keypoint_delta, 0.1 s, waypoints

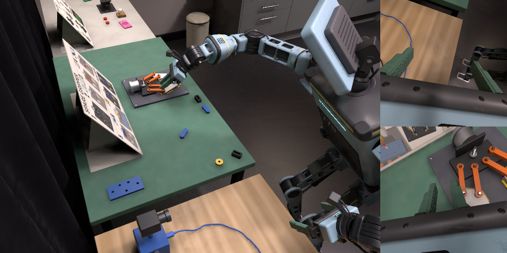R -115 843 1132, -71 70 -8, -11 0 99, 26. L 352 778 437, -34 71 62, 87 0 48, 110. Base. Camera 938, 1 70 71, 100 -1 0

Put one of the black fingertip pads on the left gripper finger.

R542497468515500457492501502 L500501499500499500500499502
